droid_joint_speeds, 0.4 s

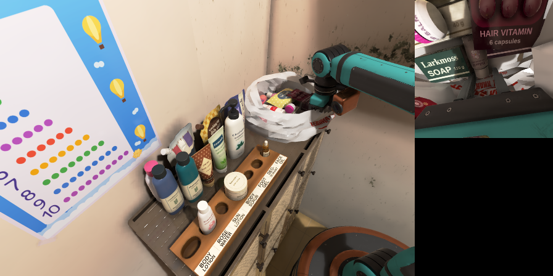R joints 32 -12 110 -2 85 152, 444 -248 23, -7 0 -100, -6 -100 0, 37. Camera 306 447 601, 52 -48 -71, -76 -64 -13

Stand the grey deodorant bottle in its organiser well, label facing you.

[0.00, 0.00, 0.00, 0.00, 0.00, 0.00, 0.75]
